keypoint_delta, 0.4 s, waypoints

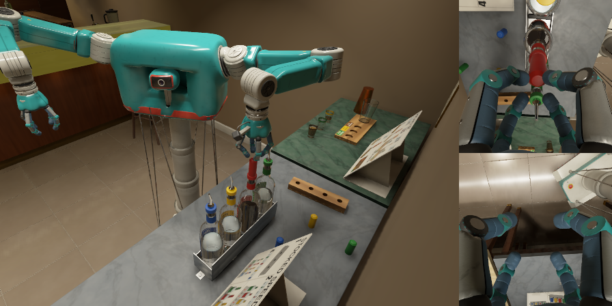R -633 460 765, 1 100 0, 100 -1 -3, 56, tips 0 -35 123, 34 0 123, 0 35 123, -35 0 123. L 82 446 605, 3 100 0, -99 3 -11, 26, tips 0 19 121, 18 0 121, 0 -20 122, -21 0 122. Base. Camera 814, 1 59 81, 100 -2 0

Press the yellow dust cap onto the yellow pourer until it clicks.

R500500500496500499505500499t500500500i500500500m500500500r500500500 L560490493472500499522500504t500513502i514500502m500488501r489500501 B500500500
